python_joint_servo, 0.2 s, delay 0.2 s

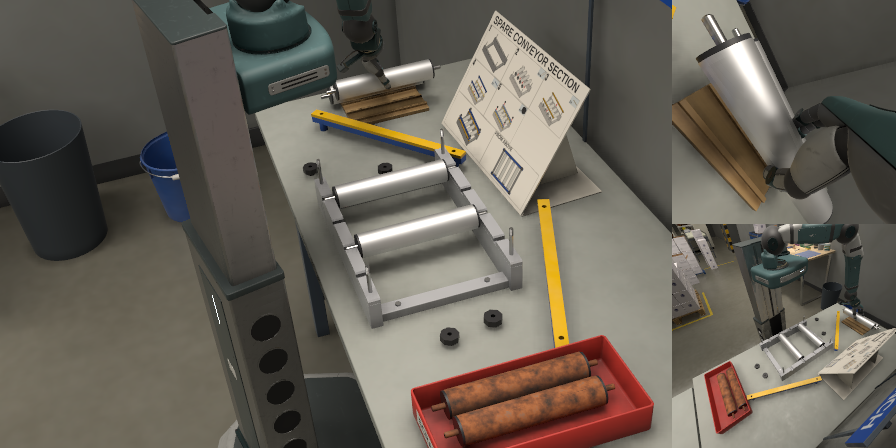R joints -46 81 84 -23 -41, 470 415 94, 38 -18 -91, 20 97 -11, 42, tips 17 31 122, 24 88 126, 6 89 125. Torso joints 936. Base. Camera -418 -1425 1220, 28 75 -60, 89 -44 -12
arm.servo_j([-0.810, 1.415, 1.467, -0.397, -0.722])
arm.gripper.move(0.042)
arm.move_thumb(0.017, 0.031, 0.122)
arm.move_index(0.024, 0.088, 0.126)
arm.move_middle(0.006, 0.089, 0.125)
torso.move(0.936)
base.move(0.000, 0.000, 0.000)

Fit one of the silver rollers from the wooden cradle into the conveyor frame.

arm.servo_j([-0.796, 1.338, 1.569, -0.389, -0.635])
arm.gripper.move(0.027)
arm.move_thumb(0.018, 0.057, 0.112)
arm.move_index(0.023, 0.079, 0.126)
arm.move_middle(0.006, 0.070, 0.122)
